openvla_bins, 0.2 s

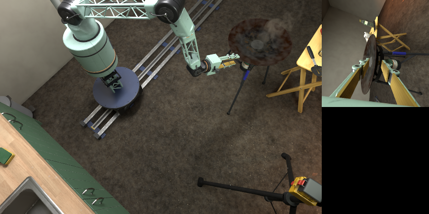R 528 -342 1424, 90 -25 35, -15 57 80, 50. Base. Camera 1981, -10 -40 -91

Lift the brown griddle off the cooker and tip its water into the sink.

129 127 129 129 127 127 72 128 128 128
